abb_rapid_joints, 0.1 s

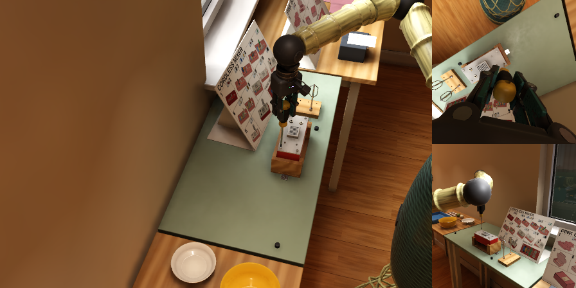R joints 115 56 79 120 -72 -92 -79, 607 -218 284, -1 1 -100, 61 79 0, 31. Torso joints 626. Base. Camera 286 888 1393, 31 -60 -74, -91 -42 -4
MoveAbsJ [115.5,55.9,79.5,120.1,-71.6,-92.0,-79.3], vmax, fine, tool0;
g_MoveTo 31.0;
Set_torso [626.2];
Set_base [0.0,0.0,0.0];

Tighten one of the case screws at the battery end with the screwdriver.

MoveAbsJ [113.7,55.9,81.6,120.1,-72.1,-93.3,-104.8], vmax, fine, tool0;
g_MoveTo 21.5;
